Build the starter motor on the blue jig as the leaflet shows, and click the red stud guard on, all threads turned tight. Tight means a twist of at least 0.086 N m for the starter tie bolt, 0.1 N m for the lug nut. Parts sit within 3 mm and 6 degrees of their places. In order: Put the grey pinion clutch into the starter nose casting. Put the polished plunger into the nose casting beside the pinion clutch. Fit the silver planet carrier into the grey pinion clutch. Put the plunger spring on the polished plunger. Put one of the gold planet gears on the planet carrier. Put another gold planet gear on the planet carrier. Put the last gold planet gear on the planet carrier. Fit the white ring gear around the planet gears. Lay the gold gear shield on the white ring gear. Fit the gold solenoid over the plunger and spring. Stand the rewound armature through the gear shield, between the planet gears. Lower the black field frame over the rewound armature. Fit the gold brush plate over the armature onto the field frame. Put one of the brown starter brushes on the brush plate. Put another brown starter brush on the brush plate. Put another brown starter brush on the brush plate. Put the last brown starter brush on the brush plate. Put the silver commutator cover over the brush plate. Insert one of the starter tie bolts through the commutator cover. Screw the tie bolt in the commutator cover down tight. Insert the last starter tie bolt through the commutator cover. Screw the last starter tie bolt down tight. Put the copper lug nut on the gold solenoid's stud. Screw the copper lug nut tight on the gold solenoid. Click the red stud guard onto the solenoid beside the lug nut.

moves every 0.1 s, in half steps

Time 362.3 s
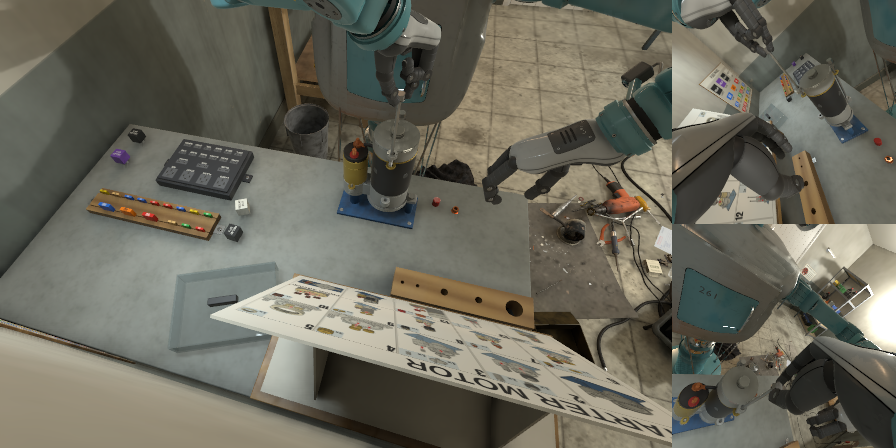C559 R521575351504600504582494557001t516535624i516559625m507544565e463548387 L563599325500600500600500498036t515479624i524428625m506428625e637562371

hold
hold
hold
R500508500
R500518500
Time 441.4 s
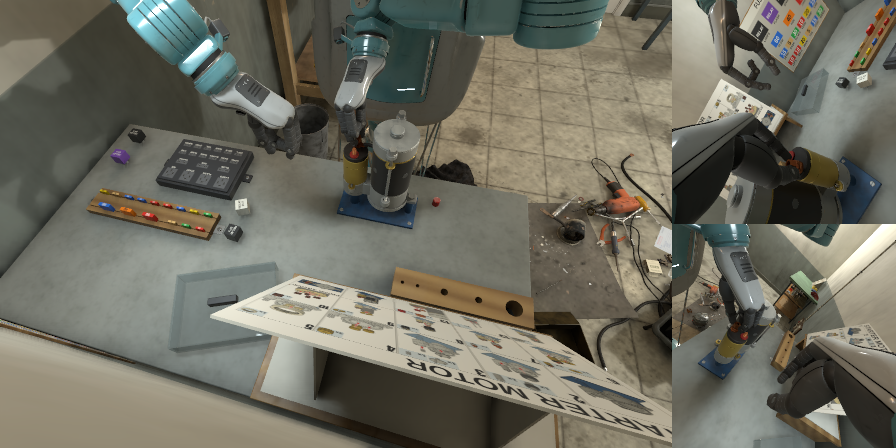C559 R473599350500600500593500464010t515529624i516564625m506544574e412555415 L507614372515597480538513592002t515466625i516440626m506457574e563550359

L500500500496476504500t502490496i502511496m500500498e475532504
L499502498504530494500t502487495i502514495m500500497
L500500500511572486500t501491497i501508498m500500497
L500500500517602480500t501494498i501505498m500500497
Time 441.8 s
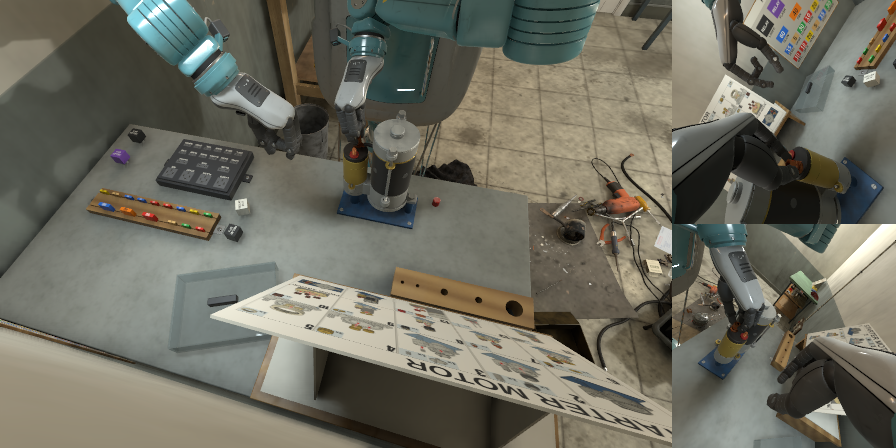C559 R473599349500600500593500464010t515529624i516564625m506544574e412555415 L506614372515597480549511587001t515465624i516442625m506457571e566553357

L502500499520614477500t501492498i501507498m500500497e619492478
L502500499519614479500t501491497i501509497m500500497
L500500500517608480500t500490497
L500498500513578487500t500495499i501505499e549500500
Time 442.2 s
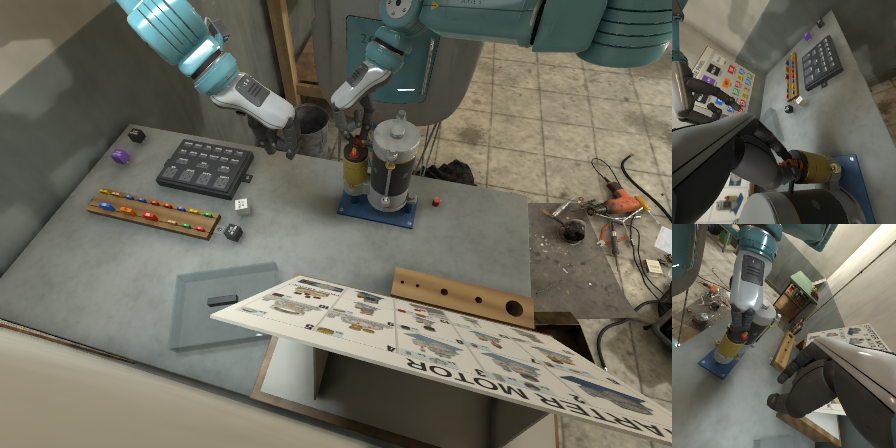C559 R473599349500600500593500464010t515529624i516564625m506544574e412555415 L507614372514597480593493535001t516465624i516441625m506457568e588553354

L500498500506536495500t499500500i501500500m500500501
L500500500497482504500t499501500i500499500m500500502e495506498
L501502502490432512500t499502500i500498500
L501502502485398519500t500502500i500498500
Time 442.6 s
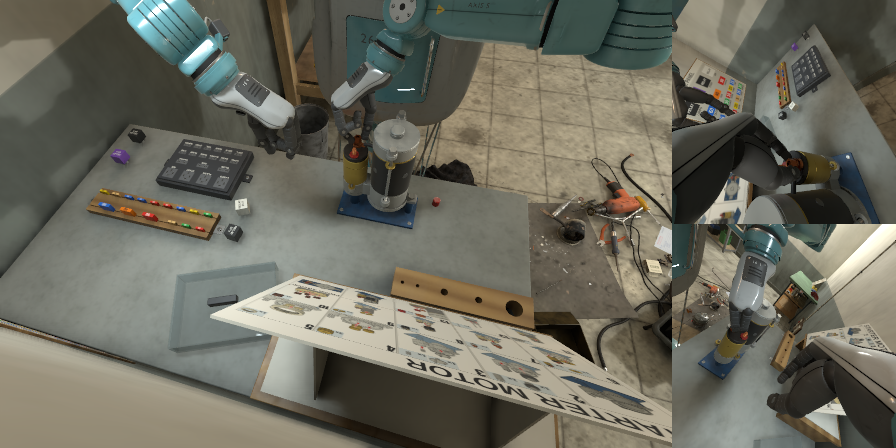C559 R473599349500600500593500464010t515529624i516564625m506544574e412555415 L507614372514597481597491523003t516467625i516440625m506457569e587553354

L498502501482384522500t500503500i500498500
L498500501480384523500t499494500i499500500m500500505e378496524
L498498501480388522500i499500500e379486535
L500498500483416515500e408504531
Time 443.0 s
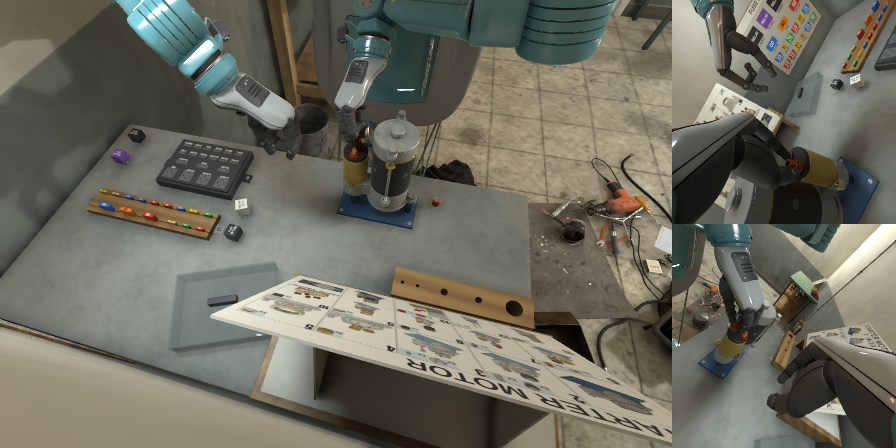C559 R473599349500600500593500464010t515529624i516564625m506544574e412555415 L507614372514597481542512590003t515466625i515438625m507457573e565552358

L500498500492456506500t501496498i501503499m500500501
Lt501492497i501508498m500500498
Lt502487495i502513496m500500497
Lt502484494i502514495m500500497
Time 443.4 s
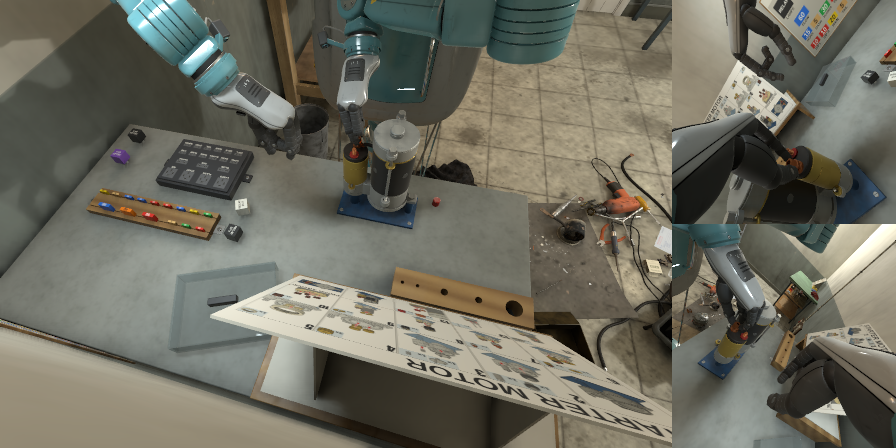C559 R473599349500600500593500464010t515529624i516564625m506544574e412555415 L507614372515597480524516596001t515464624i516441625m507457573e559554360

L499500498t502484494m500500497
L499500498500504500500t501489496i501509497m500500497
L499500498501514497500t501493498i501505499m500500497
L499502498507546492500m500500497e541464493
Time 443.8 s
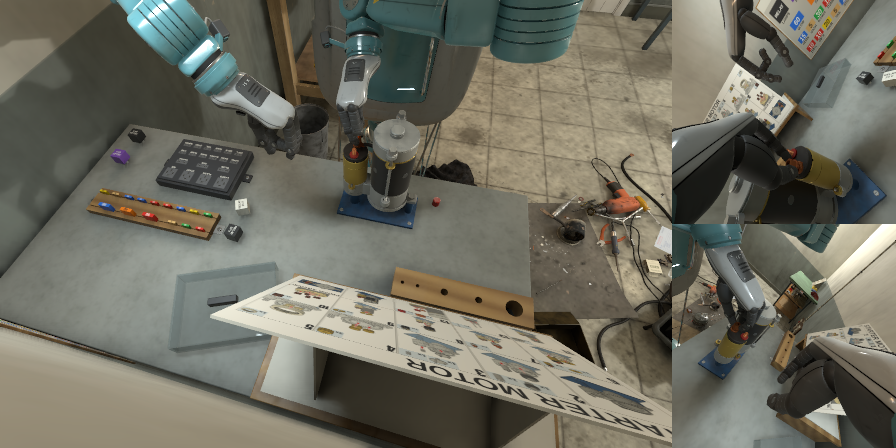C559 R473599349500600500593500464010t515529624i516564625m506544574e412555415 L506614372515597480531515594001t514464624i516440625m507456569e560554360

L500502500512580485500t501492498m500500497
L502500499517604480500t501490497i501508498m500500497
L502502499520614477500t501488496i501509497m500500497
L499500498519612479500t502487496i502511496m500500497
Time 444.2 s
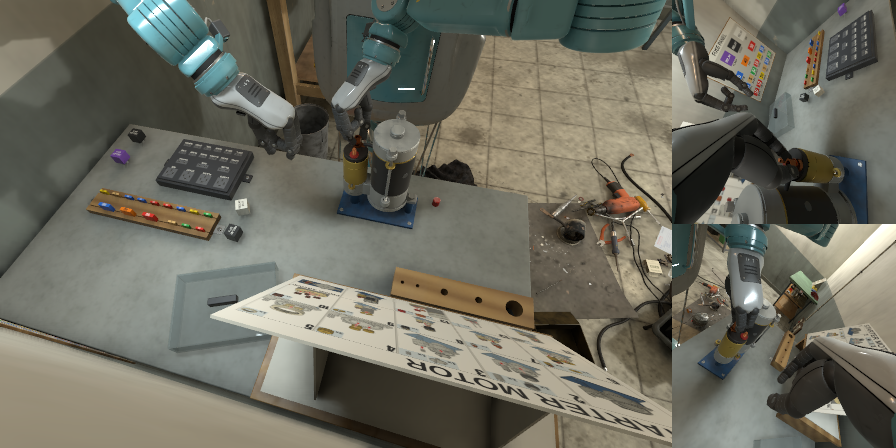C559 R473599349500600500593500464010t515529624i516564625m506544574e412555415 L507614372515597480587497549000t515464624i516441625m507456565e579549356

L500500500518604482500t501488496
L500500500512570489500t500495499i501504499m500500501
Lt499500500i500499500
L501500502496470504500t499501500i499498501e488518495
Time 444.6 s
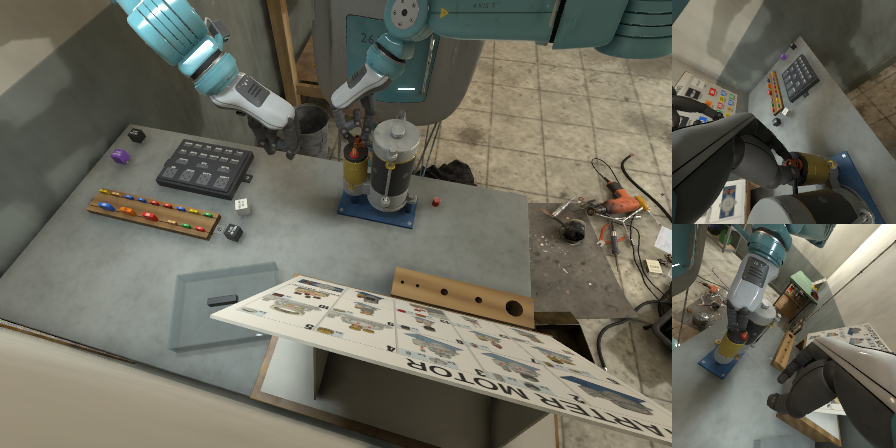C559 R473599349500600500593500464010t515529624i516564625m506544574e412555415 L507614372513597481599489511002t515465625i516440625m507456565e590550355

L500502500487420513500t499501499i499498500
L498502501483390520500t500502500i500498500
L498500501480382523500t500498500i500501500m499500509e388498514
L498498501480384523500t501495500i500501500e378492528
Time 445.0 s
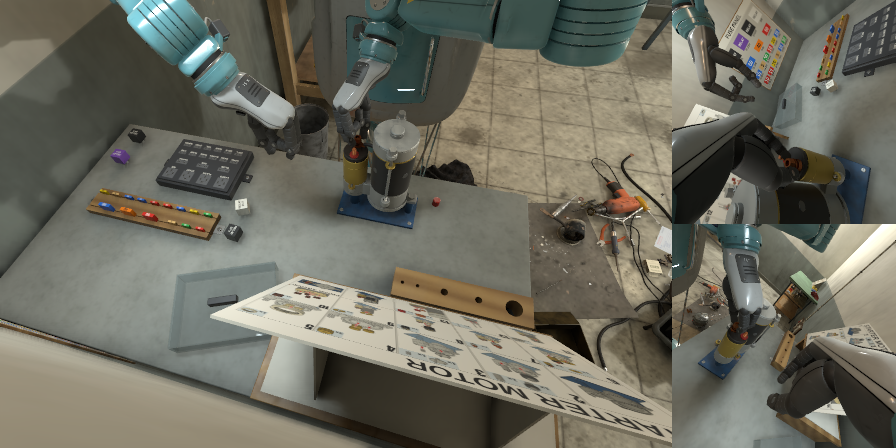C559 R473599349500600500593500464010t515529624i516564625m506544574e412555415 L507614372515597481563506578004t515466625i515438626m506457570e575553355

L498498501480392522500i500501500e387494533
L498498501487430513500t501495498i501505498
L499500498493476504500t501490497i501510497m500500498
L501500497504530494500t502485494i502515494m500500497e525476496
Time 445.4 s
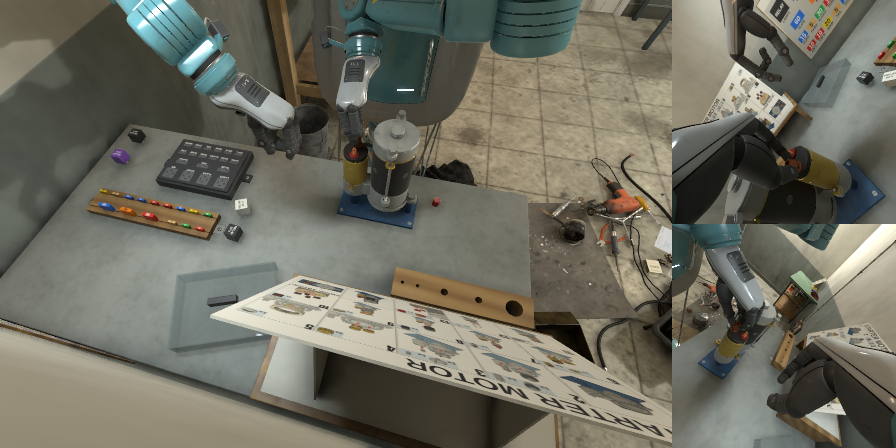C559 R473599349500600500593500464010t515529624i516564625m506544574e412556415 L506614372515597480529515594001t514464624i516441625m506456573e560552360

L502498499511572486500i502514495m500500497
L502498499517600480500m500500497
L501500497518614478500m500500497
L499498498519614479500m500500497
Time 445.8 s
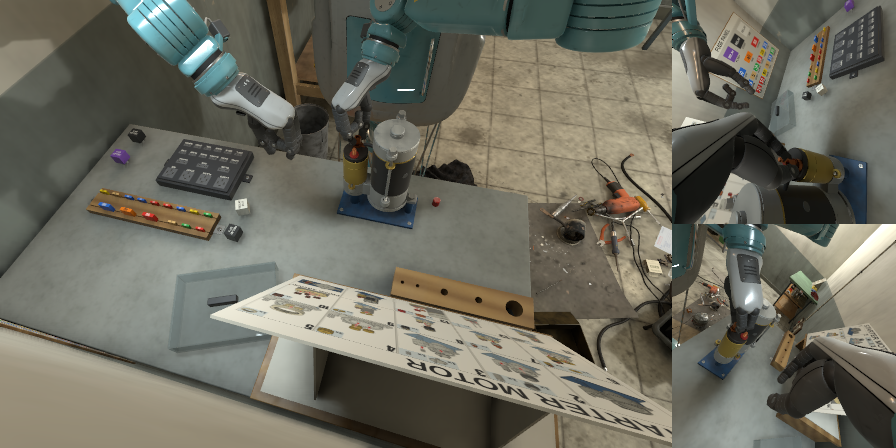C559 R473599349500600500593500464010t515529624i516564625m506544574e412555415 L507614372515597480585498553000t516464624i516441625m506456569e578549356

L500498500517608480500i502512496
L500498500513578487500t500493498i501506498
L500498500506538495500t499500500i500501500m500500501
L500500500497482504500t499501500i500499500e494516496
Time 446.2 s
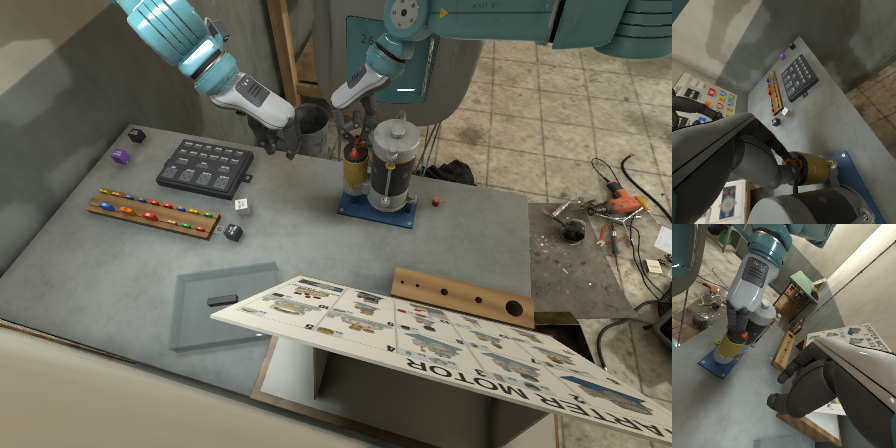C559 R473599349500600500593500464010t515529624i516564625m506544574e412555415 L507614372514597481599488512002t517465625i516440625m506456569e590550355

L500500500488428513500t499501500i500498500
L501502502483394520500t500502500i500498500m500500501
L498500501480382523500t499500500i499498501m500500504
L498500501480384523500t499495500m500500505e377494527
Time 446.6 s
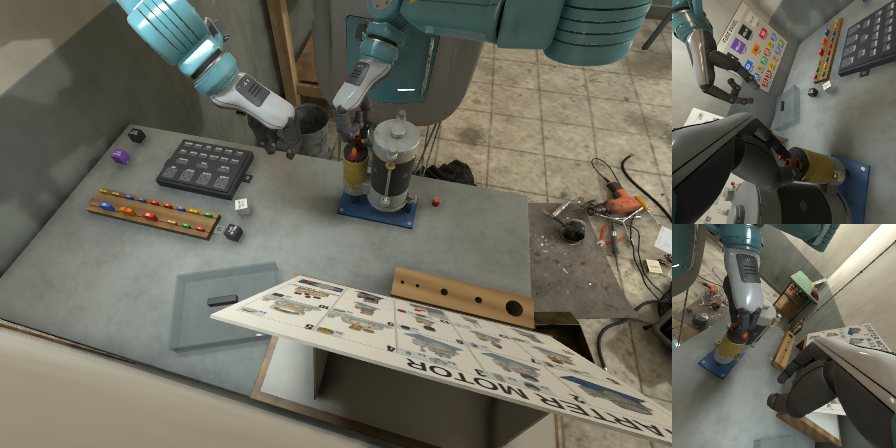C559 R473599349500600500593500464010t515529624i516564625m506544574e412555415 L507614372515597481566505575005t515467625i515437626m506456571e576552355

L498498501480390522500e379490536
L498498501485422514500t501495499i501505499m500500501
Lt502490496i502511496m500500497e462490517
L501500497503520496500t502485494i502515494
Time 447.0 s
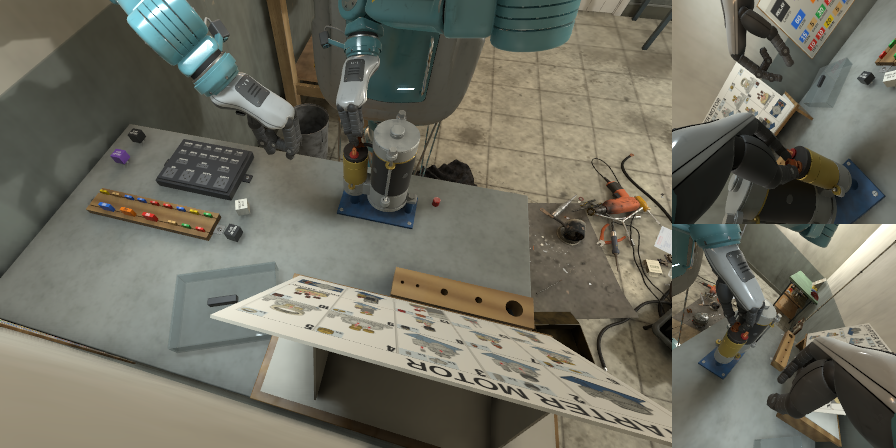C559 R473599349500600500593500464010t515529624i516564625m506544574e412555415 L506614372515597480526516595001t515464624i516440625m506456573e559551360

L501500497510566488500i502513495m500500497
L502500499515596481500t502485495m500500497
L502500499518612478500i502512496m500500497
L501498497518616478500m500500497
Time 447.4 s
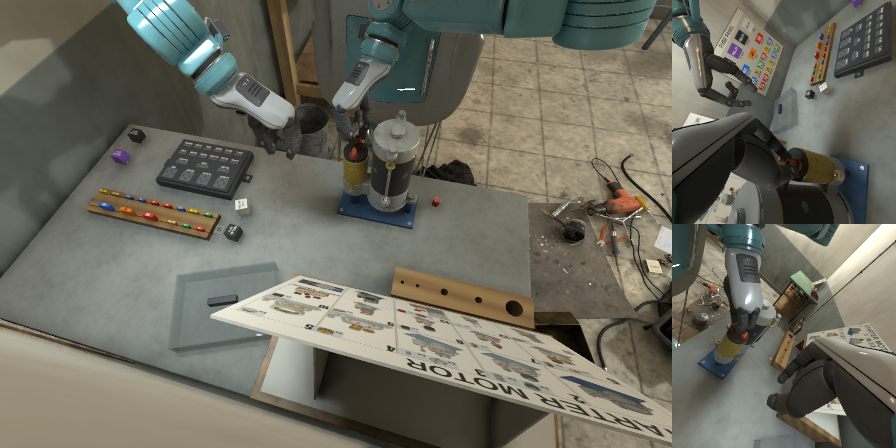C559 R473599349500600500593500464010t515529624i516564625m506544574e412555415 L507614372515597480576501565000t515464624i516441624m506456569e577548356

L500498500519610479500m500500497
L499498498515586486500t500492497i501507498m500500499
L497498499508546494500t499499500i500501500m500500501
L498500501499494503500t499501500i500499500m500500502e496516497
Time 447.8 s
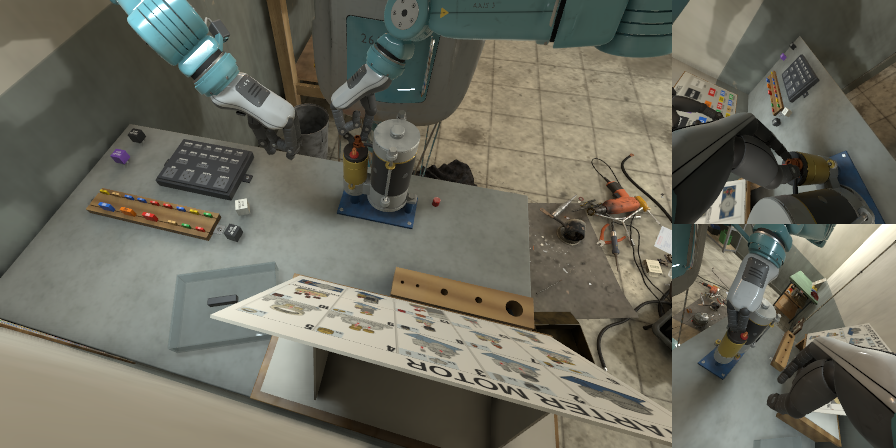C559 R473599349500600500593500464010t515529624i516564625m506544574e412555415 L507614372513597481599489511002t517465625i516440625m506456568e590550355

L501500502490438512500t499501500i500498500e467518497
L501502502485400519500t499501500i500498500
L498500501482384522500t500502500
L498500501480382523500t499494500i499498501m500501506e378494521
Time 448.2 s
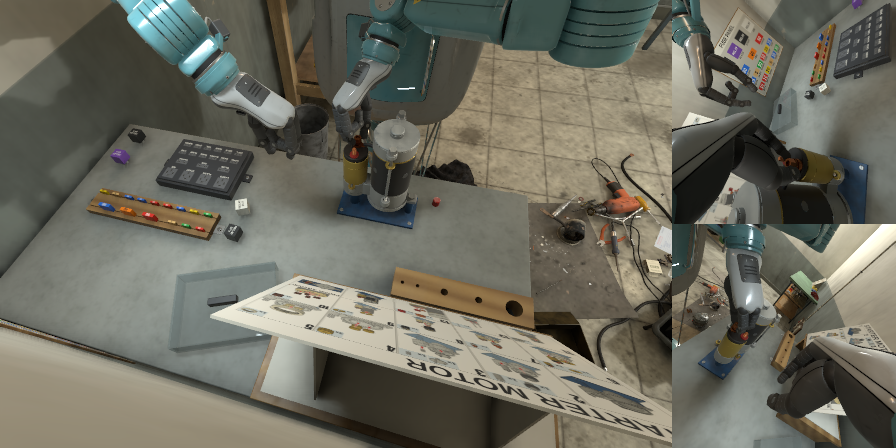C559 R473599349500600500593500464010t515529624i516564625m506544574e412555415 L507614372514597481569504572005t516467625i516438625m507456569e578553355

L497500499480386522500e376486534
L498498501483410515500t500497499
L500498500490452507500t501494497i501506498m499500500
Lt502488495i502512496m500500497
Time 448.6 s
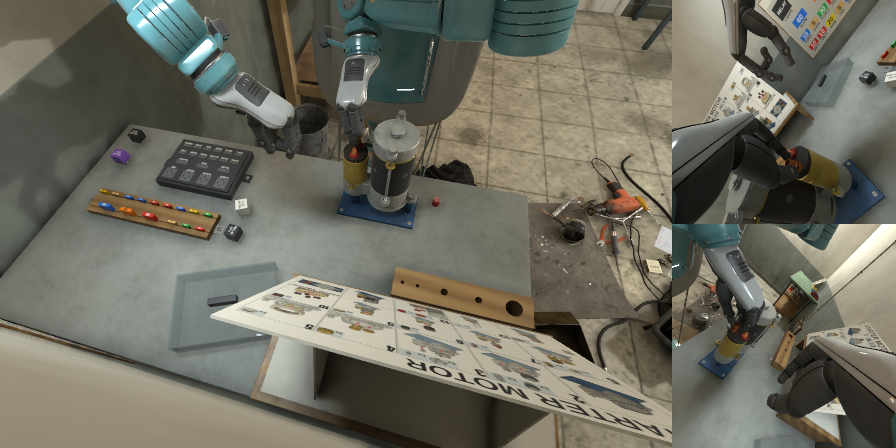C559 R473599350500600500593500464010t515529624i516564625m506544574e412555415 L506614372515597480525516596001t515464624i516439625m506457574e559552360

Lt502485494i502515495
Lt502485495i502512496m500500497
Lm500500497
L499500498500502500500m500500497
L499500498502510499500m500500497e509508495
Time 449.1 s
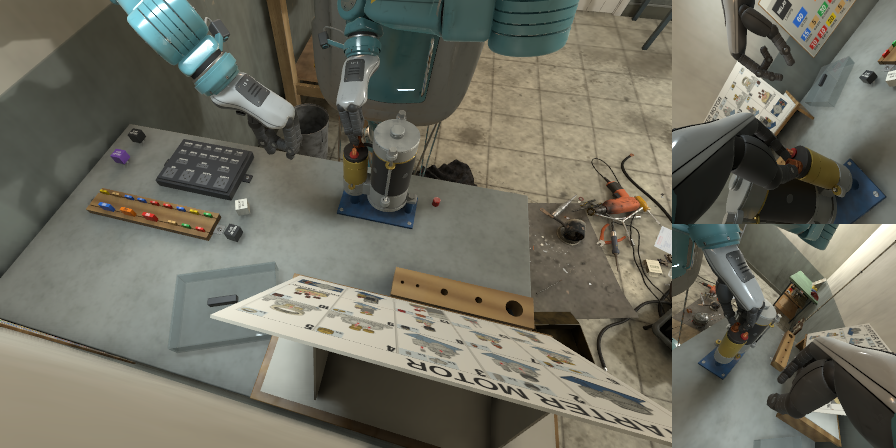C559 R473599349500600500593500464010t515529624i516564625m506544574e412555415 L507614372515597480526516595000t515463624i516440625m506457569e559552360

L499500498507542492500m500500497e544512480
L501502497512576485500
L501502497517602480500m500500497
L501500497519616479500e620492480
